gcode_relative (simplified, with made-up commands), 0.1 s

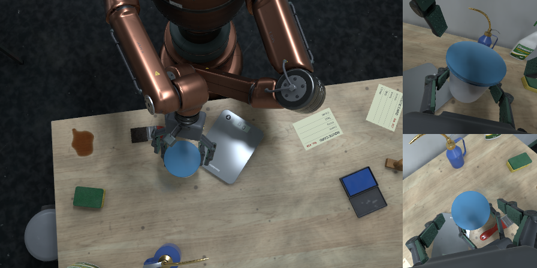R 588 379 180, 45 19 -87, 39 -92 0, 138. L 591 381 96, 68 55 -48, 63 -78 0, 97. Camera 643 500 1159, -14 -12 -98, -60 80 -1

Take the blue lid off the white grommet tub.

T1 G91 G1 X0.1 Y0.3 Z-1.7
T2 G91 G1 X0.0 Y0.0 Z0.0 A0.0 B0.0 C0.0 S92.1
